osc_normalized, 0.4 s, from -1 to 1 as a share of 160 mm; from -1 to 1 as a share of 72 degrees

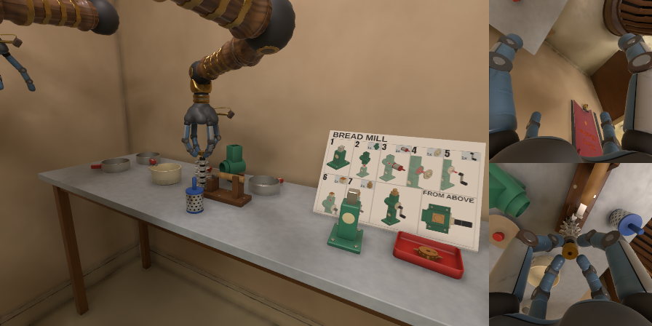R 712 83 168, 0 0 -100, -96 28 0, 40, tips 0 -29 179, 29 0 179, 0 30 179, -29 0 179. L 279 677 389, 0 0 -100, 0 -100 0, 195, tips 0 110 179, 110 0 179, 0 -110 179, -110 0 179. Camera 77 -555 365, 79 55 -26, 58 -82 3

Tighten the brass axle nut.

[-0.001, 0.000, 0.001, 0.006, -0.003, 0.565, 0.66, 0.000, 0.032, 0.000, -0.035, 0.000, 0.000, 0.000, -0.038, 0.000, 0.029, 0.000, 0.000, 0.000, 0.000, 0.000, 0.000, 0.000, 0.000, -1.00, 0.000, 0.000, 0.000, 0.000, 0.000, 0.000, 0.000, 0.000, 0.000, 0.000, 0.000, 0.000]
